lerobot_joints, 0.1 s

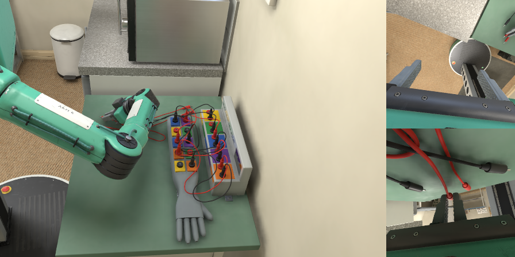R joints 63 28 -94 93 118 -69 87, 406 4 33, -63 47 -62, -59 -81 -1, 11. L joints 117 78 -79 137 -57 110 -114, 321 328 411, 0 0 -100, 0 -100 0, 110. Torso joints 675. Camera 332 -1048 931, 28 69 -67, 95 -29 10
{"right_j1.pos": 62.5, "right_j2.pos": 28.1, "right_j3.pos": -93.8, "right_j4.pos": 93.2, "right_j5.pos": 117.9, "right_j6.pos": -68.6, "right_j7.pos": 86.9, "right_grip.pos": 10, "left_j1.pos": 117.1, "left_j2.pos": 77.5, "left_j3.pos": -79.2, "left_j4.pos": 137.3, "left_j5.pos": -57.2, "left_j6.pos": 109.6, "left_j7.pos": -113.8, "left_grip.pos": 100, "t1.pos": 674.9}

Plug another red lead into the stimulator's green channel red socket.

{"right_j1.pos": 69.1, "right_j2.pos": 28.5, "right_j3.pos": -93.9, "right_j4.pos": 97.3, "right_j5.pos": 114.7, "right_j6.pos": -71.0, "right_j7.pos": 92.5, "right_grip.pos": 0, "left_j1.pos": 117.1, "left_j2.pos": 77.5, "left_j3.pos": -79.2, "left_j4.pos": 137.3, "left_j5.pos": -57.2, "left_j6.pos": 109.6, "left_j7.pos": -113.8, "left_grip.pos": 100, "t1.pos": 675.0}
